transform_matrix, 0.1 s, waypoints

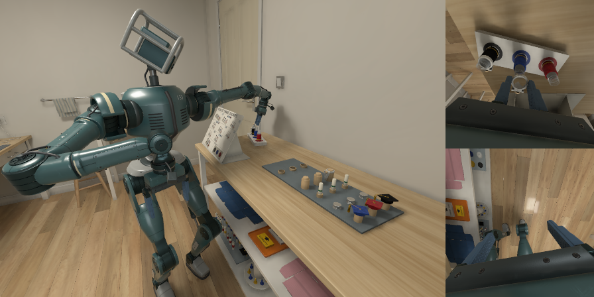R 379 -173 108, 0 0 -100, 0 -100 0, 110. L -16 770 135, -18 -24 -95, 78 -62 1, 32. Base. Camera 893 -400 484, -70 63 -34, 68 73 -5
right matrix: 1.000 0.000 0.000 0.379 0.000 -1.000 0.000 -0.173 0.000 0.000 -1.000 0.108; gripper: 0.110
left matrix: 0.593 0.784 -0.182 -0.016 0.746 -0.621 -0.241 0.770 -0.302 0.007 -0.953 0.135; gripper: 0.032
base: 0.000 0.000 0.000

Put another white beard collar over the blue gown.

left matrix: 0.594 0.784 -0.180 -0.017 0.747 -0.621 -0.237 0.771 -0.298 0.007 -0.955 0.124; gripper: 0.025
